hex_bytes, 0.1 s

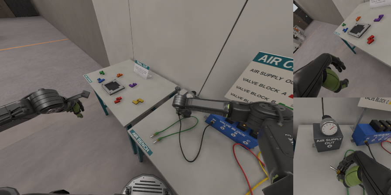R 233 567 421, -20 93 31, 98 19 6, 8, tips 14 34 124, 24 57 125, 5 57 125, -10 43 56, -22 42 51. L -351 425 313, 0 100 0, 46 0 -89, 28, tips 15 -26 124, 23 -68 125, 6 -68 126, -10 -41 66, -21 -39 59. Base. Camera 629, 0 70 71, 100 0 0

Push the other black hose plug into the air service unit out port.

7FB7EB7FC7EE8388F4FFF800800800800800800800800800800800800800800800800800800800800800B62800800800800800800800800800800800800800800800800800800
